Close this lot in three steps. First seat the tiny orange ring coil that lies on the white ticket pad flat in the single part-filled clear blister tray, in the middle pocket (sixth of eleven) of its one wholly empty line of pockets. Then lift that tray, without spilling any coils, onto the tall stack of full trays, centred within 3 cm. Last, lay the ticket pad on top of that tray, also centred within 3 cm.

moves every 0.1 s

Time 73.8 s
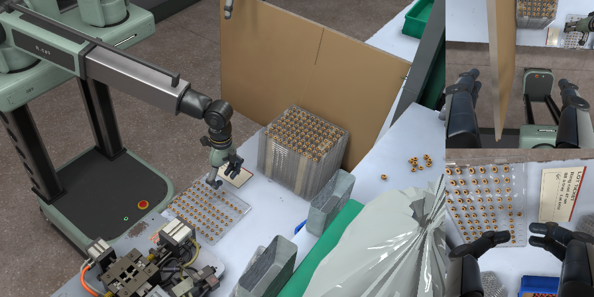C545 R504743464506600494565500576026t500478629i512521631m488521630e477677477 L518647548507600494435500424126t500575645i512426647m488426647e493598560

R493444496503500503500 L494463490489500487500
R491437495504500503500 L484474475492500491500
R488435494504500503500 L474490459
R479438489503500503500 L470505448
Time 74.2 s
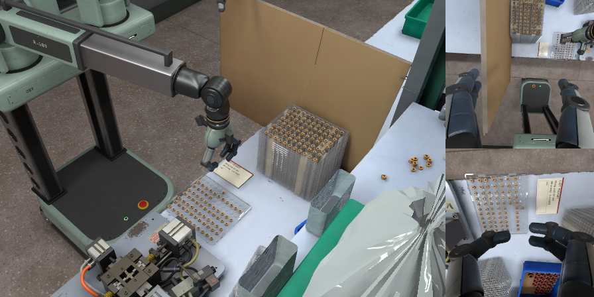C545 R500719462503600498565500576026t500478629i512521631m488521630e476659474 L512638538518597484435500424126t500575645i512426647m488426647e483592559

R470445483503500503500 L472516446501500500500
R458458476 L479528448502500501500
R450470471 L486537450502501502500
R445479468500500501500 L492542451502501503500
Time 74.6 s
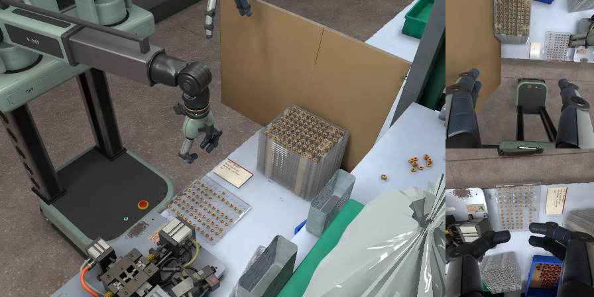C545 R488706455501600500565499576026t500478629i512521631m488521630e465645467 L505646522517598486435501424126t500575645i512426647m488426647e477599543

R443483467 L494544451
R443484466 L494544452502500502500
R442484466 L493544452502500502500
R442484466 L493544452502500502500
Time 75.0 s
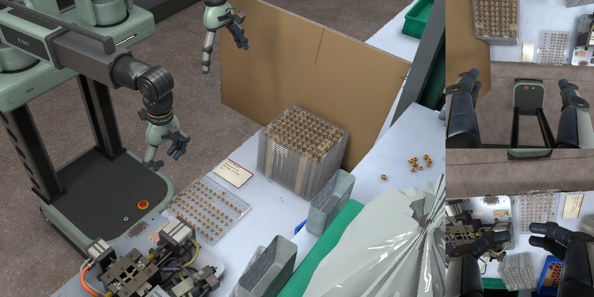C545 R468700443501600500565499576026t500478629i512521631m488521630e447640458 L503662505514598489435501424126t500575645i512426647m488426647e477611527

R442485466 L493544452502500502500
R443484466 L493544452502500502500
R444485467 L493544453502501502500
R448486470 L494544453502501502500
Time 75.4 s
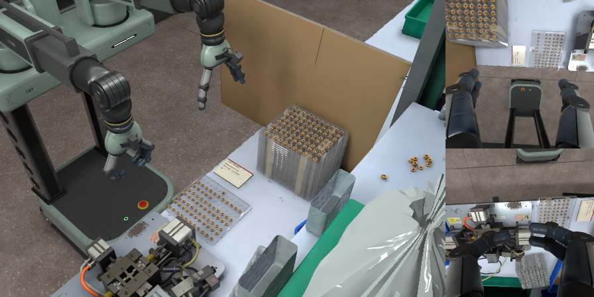C545 R445694429501600500565499576026t500478629i512521631m488521630e429636448 L501680486511599493435502424126t500575645i512426647m488426647e478623511

R453487473 L494545453501500502500
R465490480 L493546454502500503500
R477493487 L492548457
R488496494 L492551461501500502500
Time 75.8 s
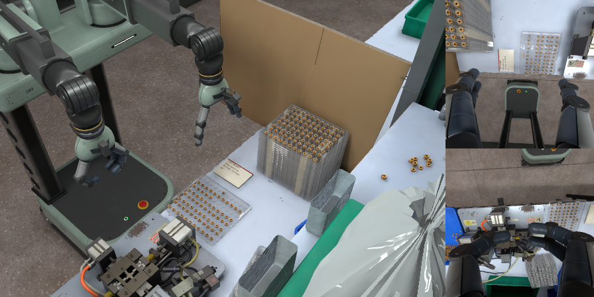C545 R433691423500600500565500576026t500478629i512521631m488521630e418633442 L498697470508600495434502424126t500575645i512426647m488426647e479636494

L490554466
L489556471
R500499500 L488558475
L488559479
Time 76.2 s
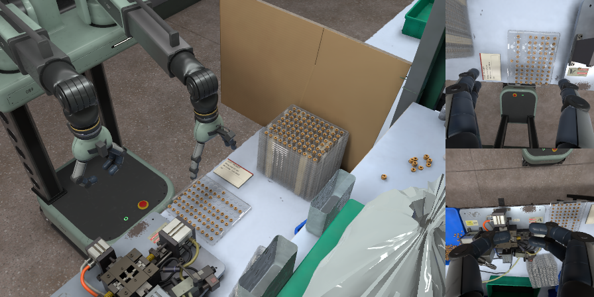C545 R432691422500600500565500576026t500478629i512521631m488521630e417633442 L495717459507600496435502424126t500575645i512426647m488426647e477653484

L488560481
L490558483
L491555485500501500500
L493549490
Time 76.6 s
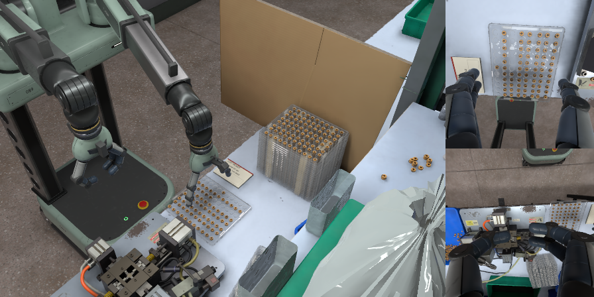C545 R433691422500600500565500576026t500478629i512521631m488521630e417633442 L491736454507600496435502424126t500575645i512426647m488426647e474671477

L496542494
L498531497
L499522499
hold
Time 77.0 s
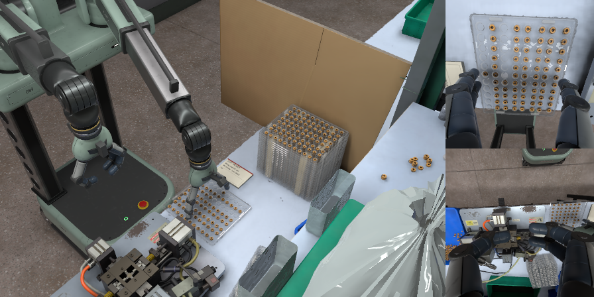C545 R433691422500600500565500576026t500478629i512521631m488521630e417633442 L490749452507600496434502425126t500575645i512426647m488426647e473682475

L500504501
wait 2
L500499500
hold
L500498500
hold
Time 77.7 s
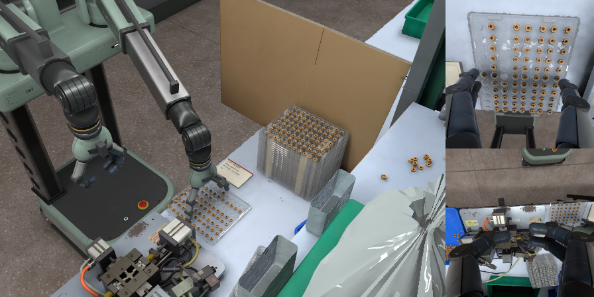C545 R433691422500600500565500576026t500478629i512521631m488521630e417633442 L490750452507600496434502425126t500575645i512426647m488426647e473683475

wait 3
Lt500505498i500495498m500495498
Lt500514492i500486493m500486493
Lt500522484i500477486m500477486
Lt500522482i500476484m500476484
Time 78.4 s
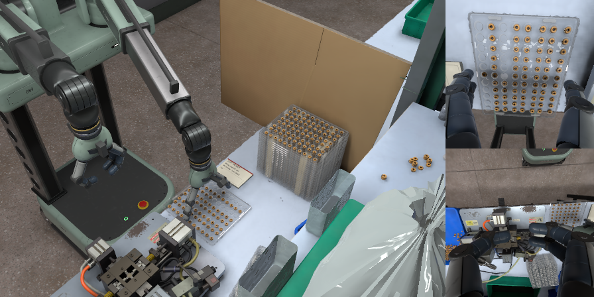C545 R433691422500600500565500576026t500478629i512521631m488521630e417633442 L490750452507600496434502425126t500586639i512415641m488415641e473683475

Lt500516486
hold
Lt500503497
hold
L500500500
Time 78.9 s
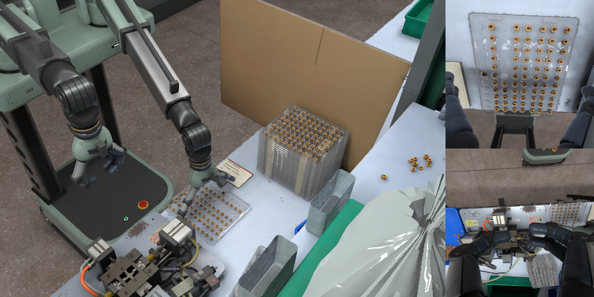C545 R433691422500600500565500576026t500478629i512521631m488521630e417633442 L490750452507600496434502425126t500602626i512398629m488398629e473683475

L500503500
L499507500
L499511500
L499514501500499500500
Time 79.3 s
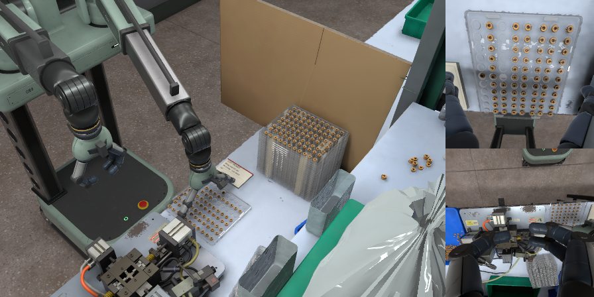C545 R433691422500600500565500576026t500478629i512521631m488521630e417633442 L490751452507600496434502425126t500601626i512398629m488398629e473685475

L499515501
L500514501
L500511500
L500508500
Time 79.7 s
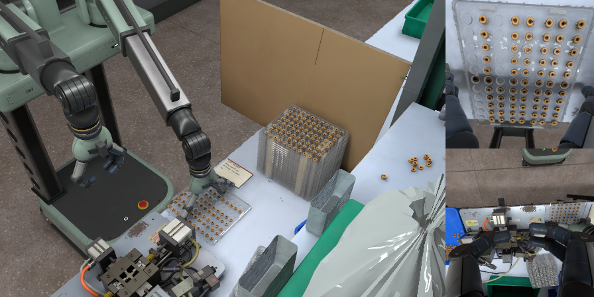C545 R433691422500600500565500576026t500478629i512521631m488521630e417633442 L490757452507600496435502424126t500601626i512398629m488398629e473689475

L500505500
hold
hold
Lt500495504i500506503m500506503
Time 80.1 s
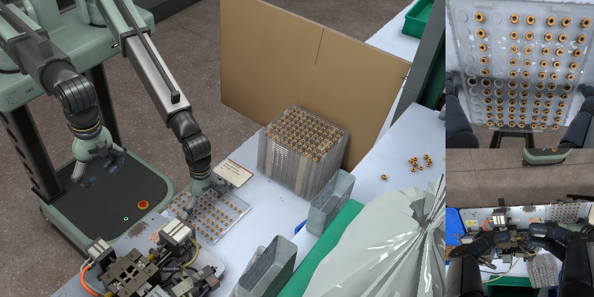C545 R433691422500600500565500576026t500478629i512521631m488521630e417633442 L490759452507600496435502424126t500601626i512398629m488398629e473691475

hold
Lt500495504
Lt500496504i500506503m500506503
Lt500496504i500505503m500505503
Li500505504m500505504
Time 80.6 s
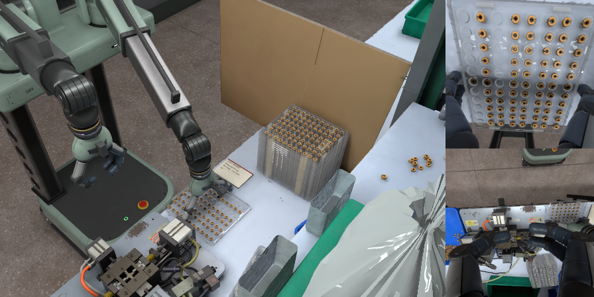C545 R433691422500600500565500576026t500478629i512521631m488521630e417633442 L490758452507600496435502424126t500597630i512406634m488406633e473691475

Lt500499500i500501501m500501501
Lt500497502i500503502m500504502
Lt500494504i500506503m500506503
Lt500493505m500507504
Lt500492505i500506503
L500497500t500492505i500506503m500507504
L500493500
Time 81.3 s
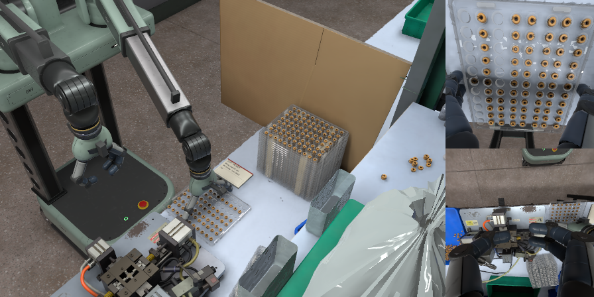C545 R432691422500600500565500576026t500478629i512521631m488521630e417633442 L490758452507600496435502424126t500596631i512408635m488407634e473690475

L500490501
L500488501
L500491501
L500494500
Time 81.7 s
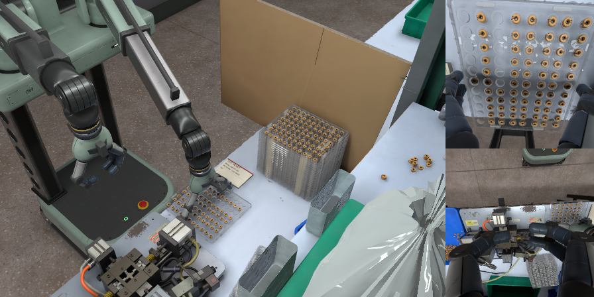C545 R433691422500600500565500576026t500478629i512521631m488521630e417633442 L490755452507600496435502424126t500596631i512408635m488408635e473688475

hold
hold
hold
L500495500
L501490501
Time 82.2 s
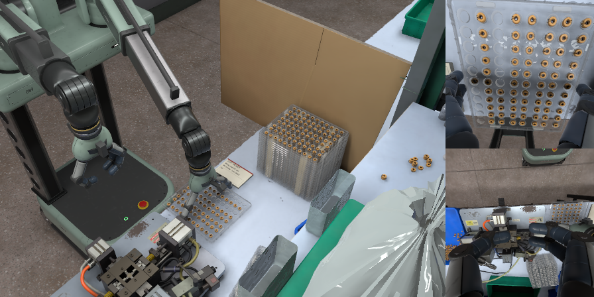C545 R433691422500600500565500576026t500478629i512521631m488521630e417633442 L490755452507600496435502424126t500596631i512408635m488408635e473687475

L501481501
L502472503
L504463504
L508457506
